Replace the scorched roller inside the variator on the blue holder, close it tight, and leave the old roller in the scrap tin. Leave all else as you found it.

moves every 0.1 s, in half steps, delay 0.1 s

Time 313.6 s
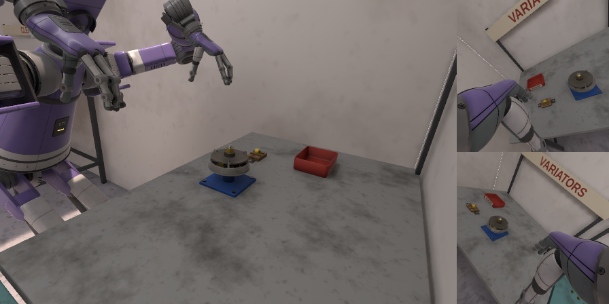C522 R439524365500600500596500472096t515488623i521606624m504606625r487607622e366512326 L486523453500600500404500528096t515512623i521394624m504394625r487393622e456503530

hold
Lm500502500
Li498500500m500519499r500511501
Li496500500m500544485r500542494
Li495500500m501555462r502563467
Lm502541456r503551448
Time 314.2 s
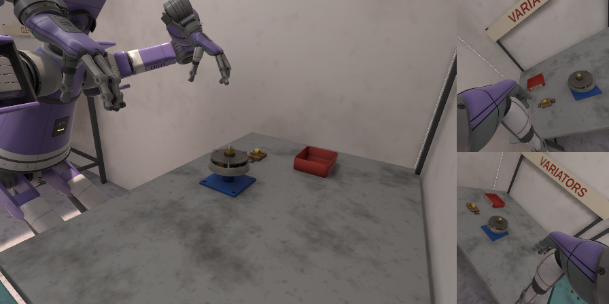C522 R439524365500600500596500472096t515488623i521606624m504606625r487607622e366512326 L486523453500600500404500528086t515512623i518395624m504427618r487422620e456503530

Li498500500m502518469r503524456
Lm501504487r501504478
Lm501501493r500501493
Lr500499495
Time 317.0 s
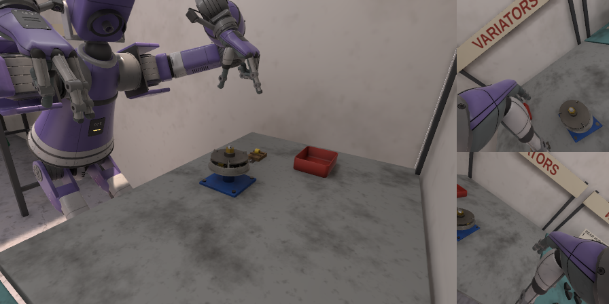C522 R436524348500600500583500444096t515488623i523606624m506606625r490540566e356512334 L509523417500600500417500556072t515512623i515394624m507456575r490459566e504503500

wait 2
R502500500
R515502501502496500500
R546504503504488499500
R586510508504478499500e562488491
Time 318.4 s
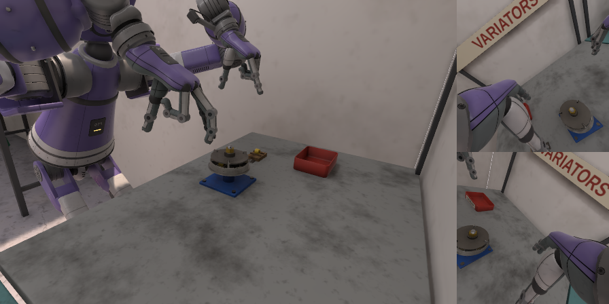C522 R481535354499600501597501475096t515488623i523606624m506606625r490540566e389507334 L509523417500600500417500556072t515512623i515394624m507456575r490459566e504503500

R500500500
hold
Rt500502501i500495501m500498500 L500502500500502500500t500498501i500502501
R500502500t500507501i500489501m500492500 L498508492500514500500t500493501i500507501
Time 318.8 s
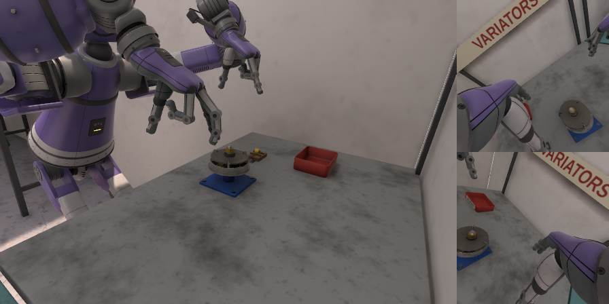C522 R482535354500600500597500476096t515488623i523605624m506606625r490540566e390506334 L509523417500600500417500556072t515512623i515395624m507456575r490459566e504503500

R498506500t500511501i501486501m500488500 L496516484500530500500t500488501i500512501
R500510500t500512501i501488500m500488500 L494524477500548500500t500486501i500512500
R500510500t500512500i500489500m500488500 L493530473500560500500
R500510500t500512500i500489500m500488500 L493532471500566500500i500508500
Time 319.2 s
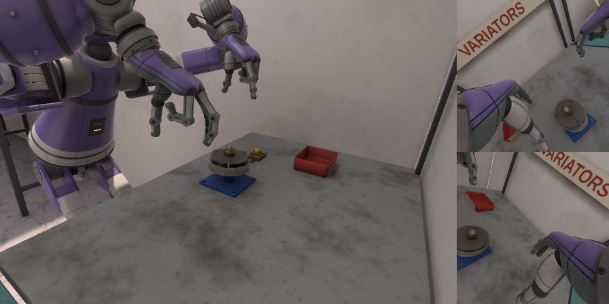C522 R482536354500600500597500476076t515500625i524589626m506593625r490540566e390507334 L508527413500600500434500575051t515498627i516409626m507456575r490459566e505508501

R500512500498500499500t500512500i500488500m500488500 L495532470498568500500t500497498i500512500
R500514498t500512500i500489500m500488500 L495532470498566500500t500492499i500513500e505528495
R500514500t500511500i500495500m500488500 L493532471500568500500t500489500i500511500
R500512500t500509500i500495500m500495500 L493532471500568500500t500489500i500511500
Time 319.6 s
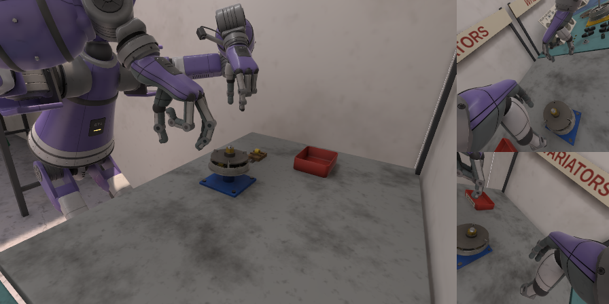C522 R482539354500600499597499476047t515515625i524575626m506578625r490540566e389508334 L507533407500600500476500597037t515491624i516422625m507456575r490459566e506514499

R500510500t500503500m500496500 L493530471500568500500t500489500i500505500
R500510498t500499500i500499500m500499500 L493532471500566500500t500491500i500505500
R500510498t500505499i500496499m500495499r500500499 L492534469500568500500t500499500i500504500
R500508500t500501500i500500499m500499500 L493540471500566500500t501485497i502520495m500500498r500500498
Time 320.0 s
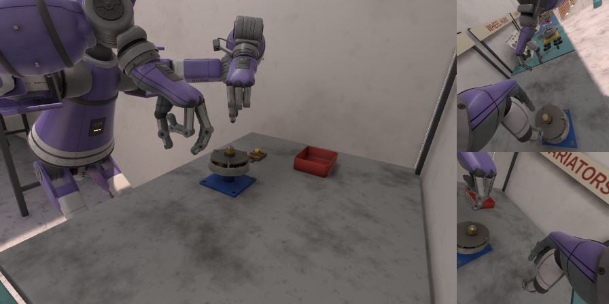C522 R482541354500600499597499476038t515519625i524572626m506573625r490540566e389509334 L505540401500600500524500597021t515479624i516430626m507456575r490459566e507520490

R500506500t500505499i500497499m500498499 L493544473498560499500t500498500i500501500m499500500r500501500
R500506500t500499500i500502500m500501500 L495546481498540499500t500496500i500501500e498518467
Ri500501501r500500501 L498544490500518500500t499503501i498490502m500500501r500500501
R500502500 L500528498
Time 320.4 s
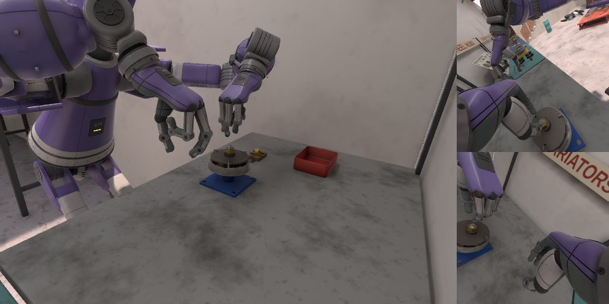C522 R482542354500600499597500476033t515523624i524571625m506571625r490540566e389510333 L504549396500600500556500583013t515474624i516436625m506456574r490460566e507525483

hold
hold
hold
L500514500500500498500
L500526500
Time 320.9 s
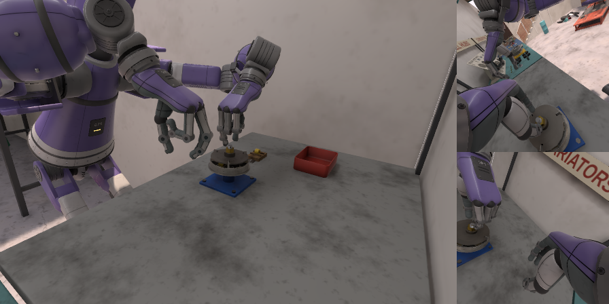C522 R482542354500600499597499476035t515522624i524572626m506571625r490540566e389510333 L504551396500600500556500583015t515475624i515432625m506456575r490460566e506526483

L500528500
L502518500
L500510500
L500506502t500497500i500502500
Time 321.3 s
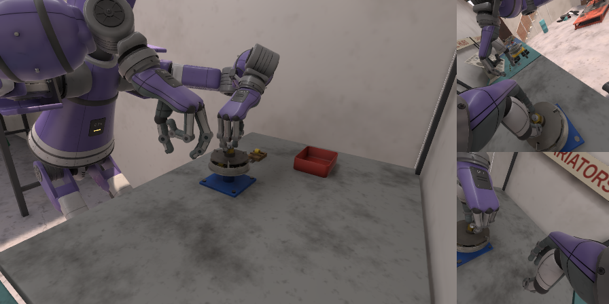C522 R482542354500600499597499476035t515522624i524572626m506571625r490540566e389510333 L504556396500600500557500582015t515475624i515432625m506456575r490460566e506528483

L500504500t500495500i500505500
L500502500500498500500t500495500
L500502500500494500500t500496500i500505500
L500500500500486500500t500496500i501505500
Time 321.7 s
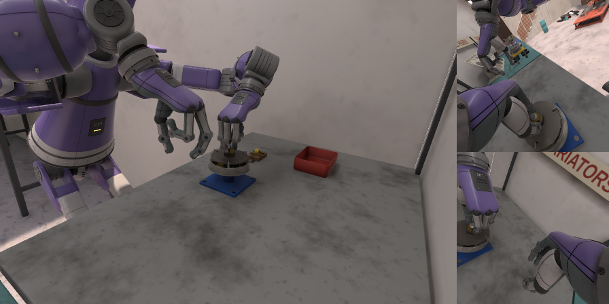C522 R482542354500600499597499476035t515522624i524572626m506571625r490540566e389510333 L504557396500600500556500583009t515470624i515436625m506456574r490460566e506529484

L500500500500466500500i501505500
L500500500500446500500t501496499i501505499
L500500502500430500500t502485495i502515495m500500497r500500498
L500502502500422500500t504475490i504524489r500500497
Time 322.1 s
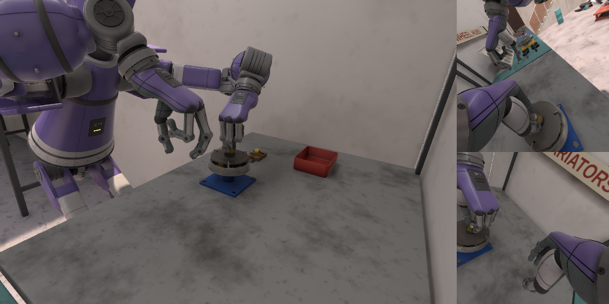C522 R482542354500600499597499476035t515522624i524572626m506571625r490540566e389510333 L504557396500600500530500595006t514469624i516438626m506456574r490460566e507528490

L500502500500422500500t504473489i505527488m500500497e500480527
L500500500498428500500t503480493i503520492m500500498
L502500500500456500500t501493498i501506498m500500501r500500501
Lt500501500i500499500
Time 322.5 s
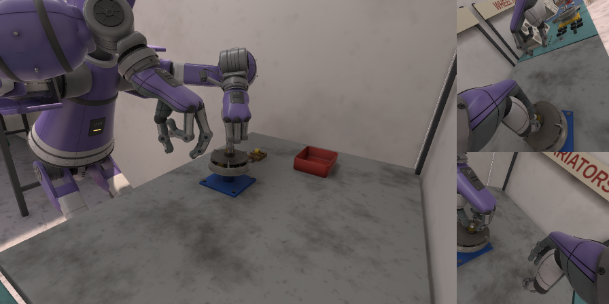C522 R482542354500600499597499476035t515522624i524572626m506571625r490540566e389510333 L504557396501600500484500599005t514467624i515440625m506456571r490460563e507525493

Lt500502500i500498500
L502498501500500500500t500502500i500498500r500500501
L514498505500498500500t500502500i500497500
L526498506500496500500t500503500i500497500
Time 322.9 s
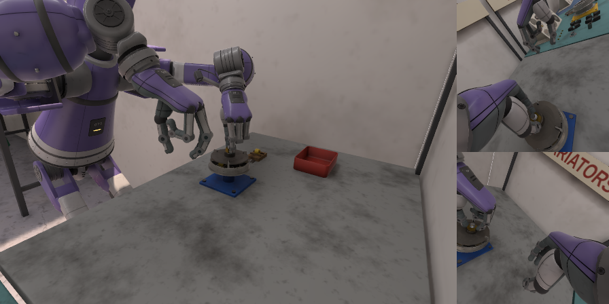C522 R482542354500600499597499476035t515522624i524572626m506571625r490540566e389510333 L504557396501600500476500597009t514470624i516437625m507456573r490460564e507525493

L523500494500496500500t500501500i500497500
L509500479500496500500t500501500m500500501
L477500473500496500500r500500501
L453500483500496500500
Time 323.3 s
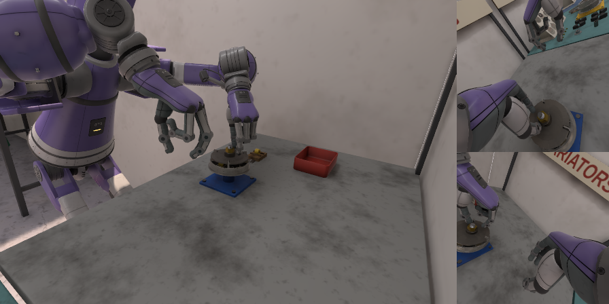C522 R482542354500600499597499476035t515522624i524572626m506571625r490540566e389510333 L508557394500600500473500596012t514472624i516433625m507456573r490460565e507525490

L449500510498496500500t504499500
R498500500 L465500535498496500500t509495500
L512500540500494500500
L546500528t501499500m500500501e498494533
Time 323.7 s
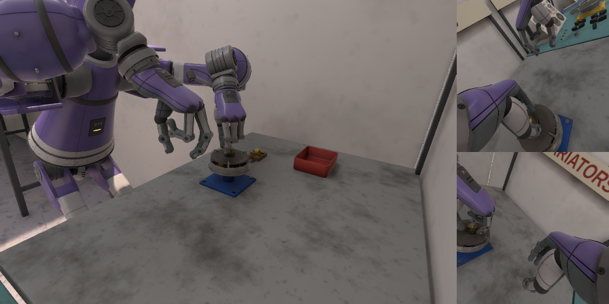C522 R481542354500600499597499476035t515522624i524572626m506571625r490540566e388510333 L500557398501600499470501595013t515473624i516433625m507456574r490460566e507525494

L552500493502496500500i499503499
L531500466500494500500i499507499
L485500456500494500500
L454500472i500501500
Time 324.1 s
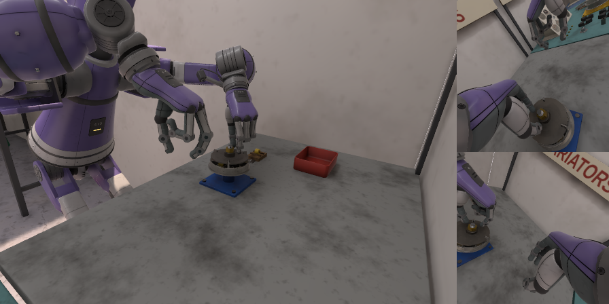C522 R482543354500600499597499476035t515522624i524572626m506571625r490540566e389510333 L508557395500600500467500594013t515473624i515434625m507456574r490460566e507524490

L450500506500496500500
L467500533t508494500
L511500543500494500500
L543500531t501499500
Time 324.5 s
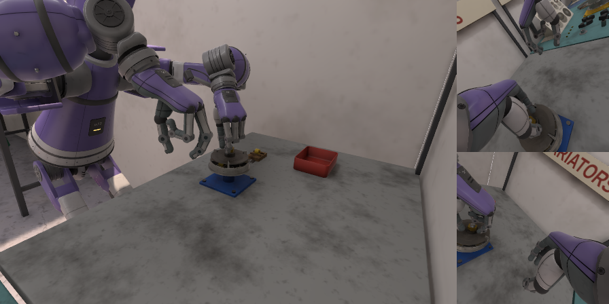C522 R481543354500600499597499476035t515522624i524572626m506571625r490540566e388510333 L500557397501600500465500594013t516473625i515434625m507456574r490460566e507524494

L551500498500494500500t499500500
L534502469i500507499
L491500457500496500500e502490456
L457500467500496500500i500501500
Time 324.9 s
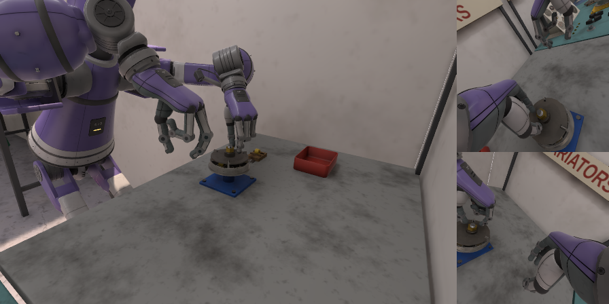C522 R482542354500600499597499476035t515522624i524572626m506571625r490540566e389510333 L508557395500600500462500592013t515473625i515434625m507456574r490460566e507524490

L449498502500496500500i500499500
L464498531500496500500t508493499
L509500543500494500500
L543500533500494500500t501499500
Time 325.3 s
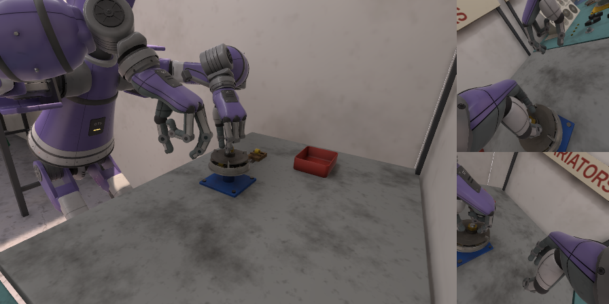C522 R481543354500600499597499476035t515522624i524572626m506571625r490540566e388510333 L500556397501600500459500591013t515473624i516434625m507456574r490460566e507523493

L551502500i499502500
L534502471500496500500t499501500i499507499
L491500457500496500500
L459498467500494500500i500501500
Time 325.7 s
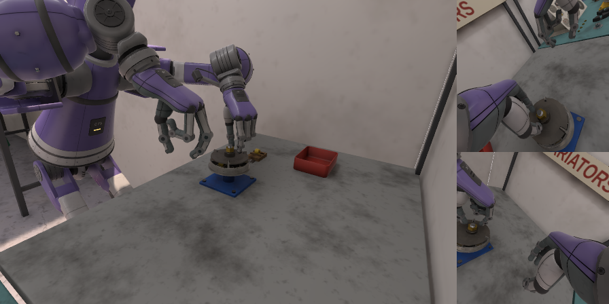C522 R482543354500600499597499476035t515522624i524572626m506571625r490540566e389510333 L508556395500600500456500590013t515473624i515434625m507456574r490460566e507524490

L451498500e501492494
L462500528500496500500t507493500
L507500544500494500500t503496500
L541498533t501499500
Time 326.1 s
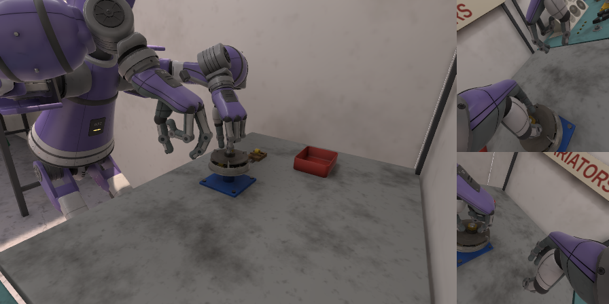C522 R481543354500600499597499476035t515522624i524572626m506571625r490540566e388510333 L500556397501600500453500588013t515473624i515434626m507456574r490460566e507523492

L552500504502494500500
L536502472i500507499
L493500456500496500500t499500500i500502499
L460500464500496500500
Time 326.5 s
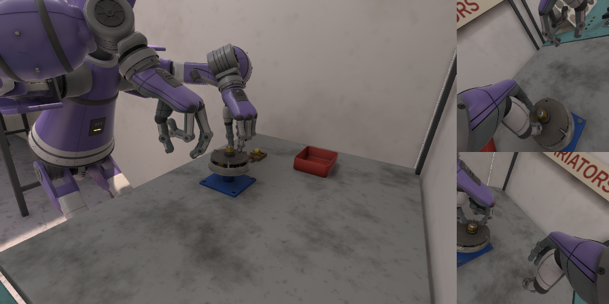C522 R482542354500600499597499476035t515522624i524572626m506571625r490540566e389510333 L508556396500600500450500587013t515473624i515434626m507456574r490460566e507523489

L450500496498496500500
L461500526498496499500t508494500e500496518
L503500545500494500500t504496500e500494543
L538498538500494500500t501499500e498496544
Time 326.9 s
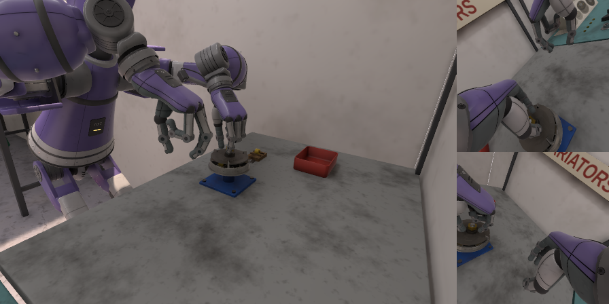C522 R481543354500600499597499476035t515522624i524572626m506571625r490540566e389510333 L500556395501600500448501585013t514473624i515434625m507456574r490460566e507523489

L553500507i499502500
L537502474500496500500i500507500
L498502457502496500500
L463498460502494500500i500501500
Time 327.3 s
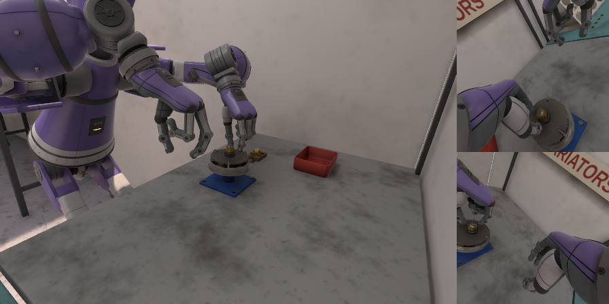C522 R482542354500600499597499476035t515522624i524572626m506571625r490540566e388509333 L508556397500600499445501584013t516472624i515433626m507456574r490460566e507523491

L451498492
L461498524498496500500t507494499
L501500545498494500500t503496500i500499500
L533500543t501499500e500494551
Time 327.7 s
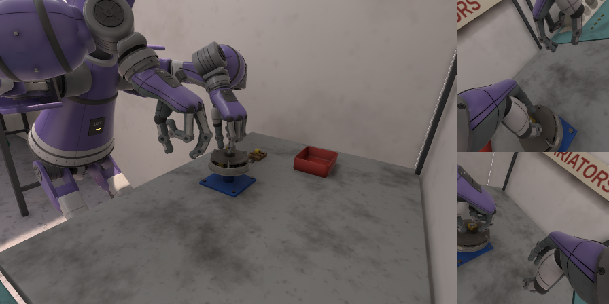C522 R481543354500600499597499476035t515522624i524572626m506571625r490540566e388509333 L500556396501600500442500582013t515473624i515434626m507456574r490460566e507523489

L544502520502496500500t499500500e500492527
L531500499i499507499e500496502
L513498486i500503499e501504485
Le501502494
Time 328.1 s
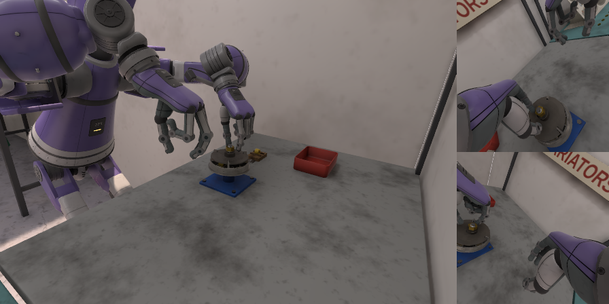C522 R482542354500600499597499476035t515522624i524572626m506571625r490540566e389510333 L507556399500600500441500580013t515472624i515433626m507456574r490460566e507522492

hold
hold
L508500492500498500500
L509500479500496500500
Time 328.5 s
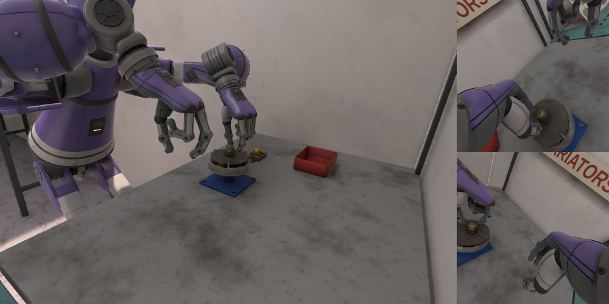C522 R482542354500600499597499476035t515522624i524572626m506571625r490540566e389510333 L507556398501600500441500580012t515473624i515434625m507456574r490460566e507522491

L488500468500494500500
L463500466500494500500
L450498490500494500500
L456498521498494500500t509494500
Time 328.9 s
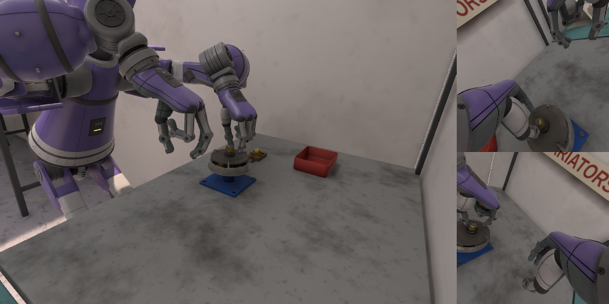C522 R482542354500600499597500476035t515522624i524572626m506571625r490540566e389510333 L504556393500600500437500578018t509478625i515434625m507456574r490460566e507522484

L494500543500494500500
L531500544500494500500t502499500
L551500514502494500500t499500500e500498518
L543502481500494502500e500496484
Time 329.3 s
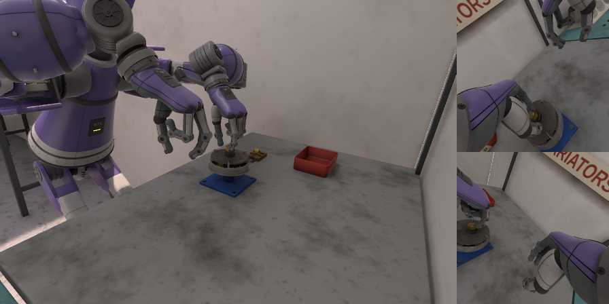C522 R481543354500600499597499476035t515522624i524572626m506571625r490540566e388510333 L503555399501600500435501576015t516472624i515428626m507456574r490460566e507522489

L504500456500494500500e499492455
L471500456500494500500
L451498485500494498500t503499500
L457500519500494498500t509494499
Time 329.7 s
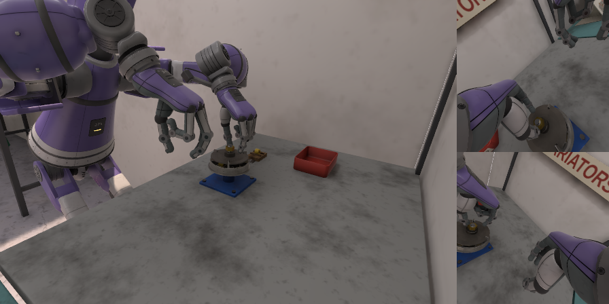C522 R482542354500600499597499476035t515522624i524572626m506571625r490540566e389510333 L504556393500600500431500573018t510478625i515434625m507456574r490460566e507521483

L494500543500494500500
L528500547500494502500t501499500
L548500519500492502500
L541500484500492500500i500507499
